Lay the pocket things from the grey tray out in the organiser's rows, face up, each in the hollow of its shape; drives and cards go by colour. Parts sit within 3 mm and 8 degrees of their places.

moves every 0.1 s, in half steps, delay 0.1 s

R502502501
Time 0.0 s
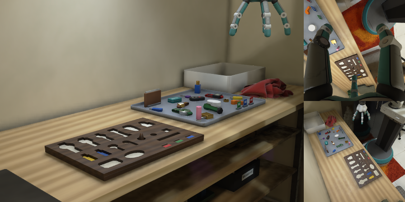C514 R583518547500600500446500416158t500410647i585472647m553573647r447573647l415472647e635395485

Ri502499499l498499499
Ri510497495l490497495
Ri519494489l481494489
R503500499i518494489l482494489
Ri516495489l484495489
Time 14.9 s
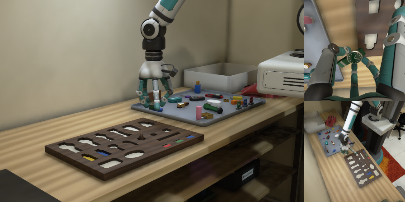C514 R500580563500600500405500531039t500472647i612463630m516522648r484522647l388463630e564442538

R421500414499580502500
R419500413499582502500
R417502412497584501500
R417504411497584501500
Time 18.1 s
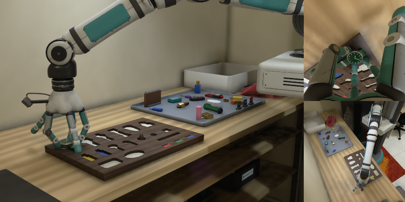C514 R439592500499600500570500571041t500473648i612463630m518523646r484523646l388463630e532486507

Rm500501501
Rt500498500r499500501
Ri500500501m500502500r499501500l500500501
Rt500497500i498500502m501503500r498502500l502500502
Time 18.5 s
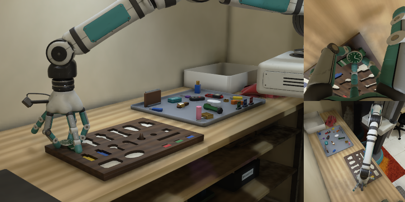C514 R439592500500600500570500571042t500471647i612464630m517524647r483524647l388464630e532486507

Rt500493500i499500501m504506500r496506500l501500501
Rt500492500i501500500m504506500r496505500l499500500
Rt500493500m504505500r496505500
Rt500498500m502502500r499501500
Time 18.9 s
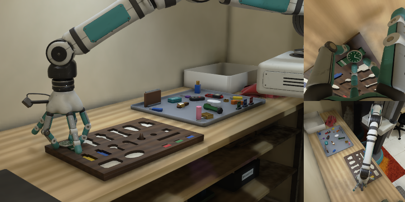C514 R440592500500600500570500571053t500465646i611464631m520528646r480528646l389464631e532486507

R507494504t500503500m499498500r501499500
R513480512t500510497i497501502m495493498r505493498l503501502
R529470533t500517494i495502504m491487495r509488495l505502504
R549472556t500517492i494502505m491487494r509487494l506502505
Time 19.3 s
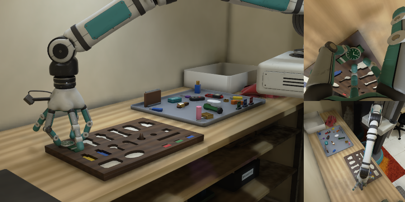C514 R441589502500600500570500571046t500470645i610464631m518526645r482525645l390464631e532483508

R564476575498498499500t500494503i502499498m502503502r497504502l498499498
R574482589i504499497l496499497
R581486595500498500500
R583490596i503499498l497499498
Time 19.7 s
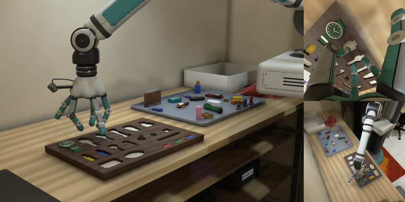C514 R455585519500600499569501572044t500470646i611464631m517524646r482524646l389464631e539467515

R583492596501496498500
R584496598501496498500
R584498598
R582500598500498500500
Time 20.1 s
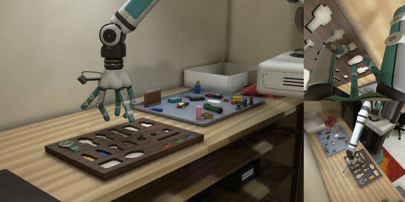C514 R473583540500600500568501574049t500468647i613463629m519526646r481526646l387463629e548455525

R582500598
R582500598503498499500
R582500598503496499500
R582502598
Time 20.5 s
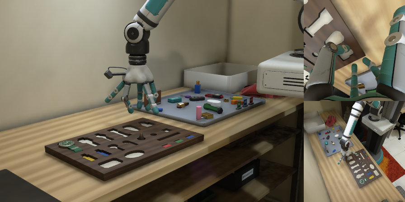C514 R490583561499600500566500575049t500468647i613463629m519526646r481527646l387463629e556448535

R584502598500498500500
R583502596
R583500596501498498500
R582500598501496498500
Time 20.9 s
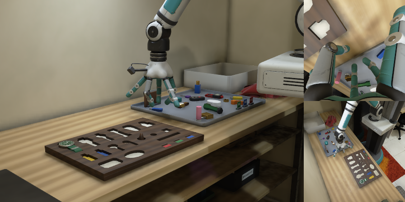C514 R508583582499600499565501576049t500468647i613463629m519526646r481527646l387463629e564445545

R582502598
R582504598
R583504596503498499500
R583504596
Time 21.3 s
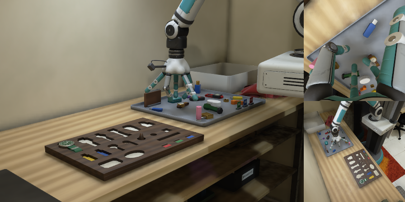C514 R526583603500600499564501577049t500468647i613463629m519526646r481527646l387463629e573445555

R582504598500498500500
R582504598500498500500
R582506598503496499500
R583508596
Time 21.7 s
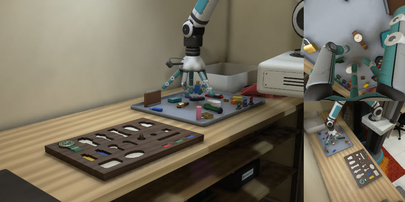C514 R543584624500600499562501578049t500468647i613463629m519526646r481527646l387463629e581447566

R583508596500498500500
R581508595500498500500
R578510592
R573512586503498499500
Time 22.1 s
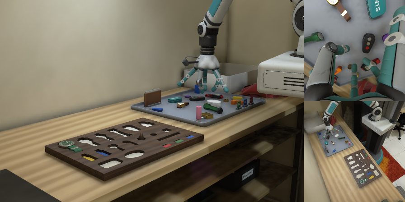C514 R561585645499600499560501580049t500468647i613463629m519526646r481527646l387463629e589453576

R565512573
R553512559502498501500
R535514541
R520518523
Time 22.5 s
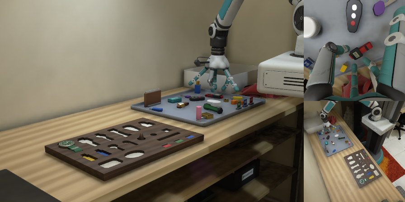C514 R574588660499600500559501580049t500468647i613463629m519526646r481527646l387463629e596460585

R510514509501500498500
hold
hold
hold
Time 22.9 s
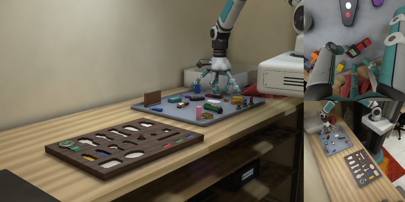C514 R576590662500600500559500581049t500468647i613463629m519526646r481527646l387463629e597463587

hold
hold
R499500496
hold
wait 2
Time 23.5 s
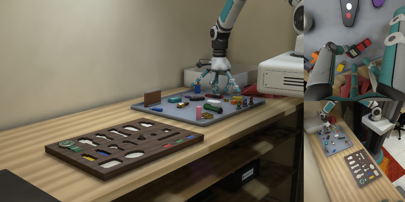C514 R575590662500600500559500580049t500468647i613463629m519526646r481527646l387463629e597463587

hold
R499504496
R497510495
R497512495
R501512498
R501512498
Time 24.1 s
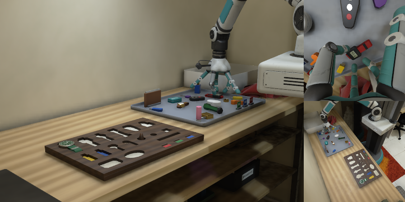C514 R575592661500600500559500580049t500468647i613463629m519526646r481527646l387463629e596464587

R501512498
R501512498
R501510498
hold
